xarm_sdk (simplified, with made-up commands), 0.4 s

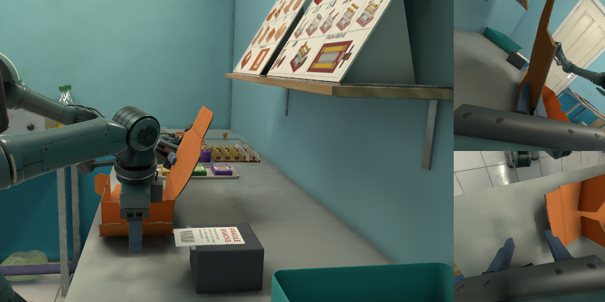R 450 -287 59, 0 27 -96, 2 96 27, 60. L 551 95 107, -1 -100 -1, -91 0 41, 2. Base. Camera 460 -1040 361, 19 96 -19, 98 -19 4
right.set_servo_cartesian([450.4, -287.2, 58.6, 164.3, -0.4, 178.8])
right.set_gripper_position(463)
left.set_servo_cartesian([551.2, 95.2, 107.3, 91.5, -66.0, -1.9])
left.set_gripper_position(19)
base.move(0.0, 0.0, 0.0)

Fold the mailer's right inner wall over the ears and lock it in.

right.set_servo_cartesian([452.7, -254.3, 66.9, 146.0, -0.3, 178.8])
right.set_gripper_position(537)
left.set_servo_cartesian([549.3, 91.8, 99.7, 93.7, -65.4, -4.4])
left.set_gripper_position(0)
base.move(-0.1, 0.0, 0.0)
